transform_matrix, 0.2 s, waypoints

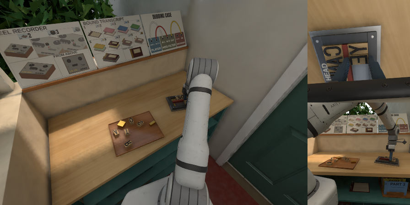R 606 -350 46, 1 0 -100, -99 13 -1, 41. Base. Camera 2 123 695, 69 -24 -68, -33 -94 0
matrix: -0.128 -0.992 0.010 0.606 -0.992 0.129 0.002 -0.350 -0.003 -0.009 -1.000 0.046; gripper: 0.041
base: 0.000 0.000 0.000

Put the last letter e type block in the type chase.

matrix: -0.128 -0.992 0.012 0.606 -0.992 0.128 0.001 -0.351 -0.003 -0.012 -1.000 0.043; gripper: 0.035
